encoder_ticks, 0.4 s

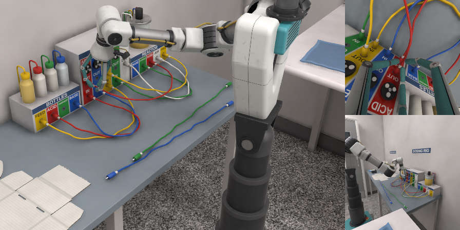R joints 45 28 -51 95 37 -95 -38, 665 -183 877, 27 -5 -96, 11 99 -2, 18, tips 0 -16 200, 13 7 199, -12 8 199. Torso joints 427. Base. Camera -275 1092 1795, 37 -75 -55, -89 -46 3
2559,2369,1470,3126,2469,972,1614,18,0,-16,200,13,7,199,-12,8,199,427,0,0,2048

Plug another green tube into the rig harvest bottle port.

2563,2393,1469,3201,2502,922,1577,29,0,-21,199,18,10,199,-18,10,200,427,0,0,2048
